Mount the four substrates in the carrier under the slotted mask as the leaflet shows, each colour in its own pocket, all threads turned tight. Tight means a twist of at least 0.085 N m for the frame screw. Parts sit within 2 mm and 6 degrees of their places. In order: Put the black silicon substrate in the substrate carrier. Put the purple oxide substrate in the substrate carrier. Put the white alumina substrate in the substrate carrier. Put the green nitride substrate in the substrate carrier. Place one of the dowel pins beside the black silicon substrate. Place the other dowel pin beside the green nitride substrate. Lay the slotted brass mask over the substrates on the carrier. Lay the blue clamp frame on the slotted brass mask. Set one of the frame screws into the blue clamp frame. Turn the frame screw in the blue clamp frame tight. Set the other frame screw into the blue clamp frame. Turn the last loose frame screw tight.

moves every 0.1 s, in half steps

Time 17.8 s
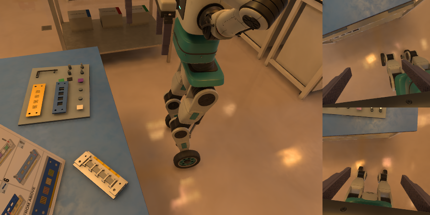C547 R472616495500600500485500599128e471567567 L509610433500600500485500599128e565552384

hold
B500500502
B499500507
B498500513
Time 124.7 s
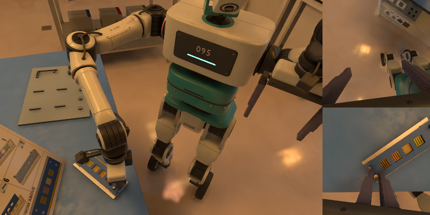C547 R479679327500600499472500596014e448597394 L583610340500600500414500551128e656552353

R500500500500398500500
R500500500500396500500
R500500500500396500500
R500500500501396502500
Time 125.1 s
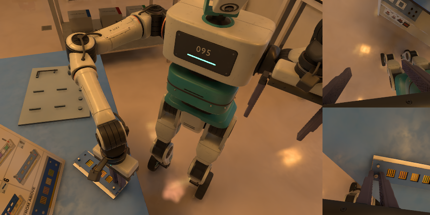C547 R479679327500600499412500547014e447598395 L583610340500600500414500551128e656552353

R498500501501396502500e500498500
R500500500500404500500
R500500500500440500500
hold
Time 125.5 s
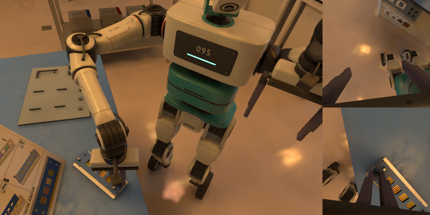C547 R479679327500600500400500492014e447598394 L583610340500600500414500551128e656552353

hold
R500500500500500500486
hold
hold
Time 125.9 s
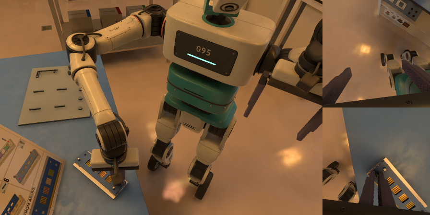C547 R479679327500600500400500492009e447598394 L583610340500600500414500551128e656552353

hold
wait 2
R499500498500544500500
R499500498500588500500
R499500498500604500500
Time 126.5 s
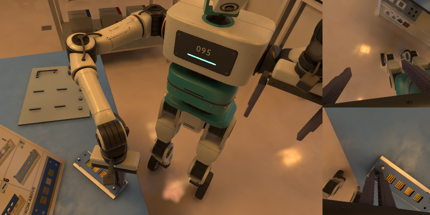C547 R479679327500600500403500525009e447598394 L583610340500600500414500551128e656552353

R497500499500604500500e500490500 Le498500501
R497500499500604500500
R497500499500604500500
R497500499500604500500
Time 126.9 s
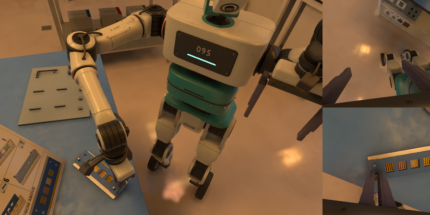C547 R479679327500600500450500587009e448597394 L583610340500600500414500551128e656552353

R497500499500604500500
R497500499501604502500
R497500499501604502500
R497500502500604500500
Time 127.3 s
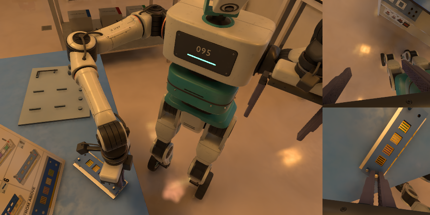C547 R479679327500600500527500596009e448596394 L583610340500600500414500551128e656552353

R497500502500604500500
R497500502501604502500e503488498
R497500502501604502500
R497500502501604502500
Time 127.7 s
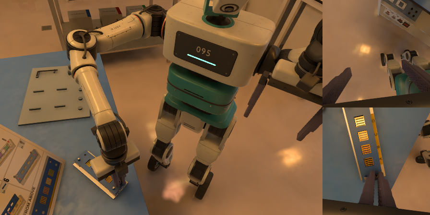C547 R479679327500600500588500548009e448595394 L583610340500600500414500551128e656552353

R498500501501604502500
R498500501500604500500
R499500503500604500500
R499500503502604499500
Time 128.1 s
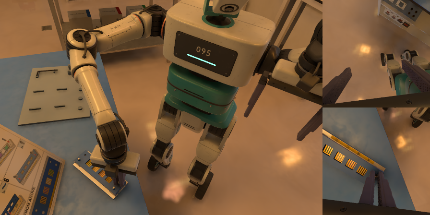C547 R479679327500600500596500470009e448594394 L583610340500600500414500551128e656552353

R499500503502604499500
R499500503501604502500
R499500503501604502500
R499500503502602499500e503486498
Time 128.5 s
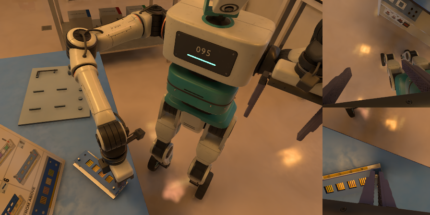C547 R479679327500600500545500411009e448593394 L583610340500600500414500551128e656552353

R501500502502602499500
R501500502500604500500
R500500500500604500500
R500500500502604499500
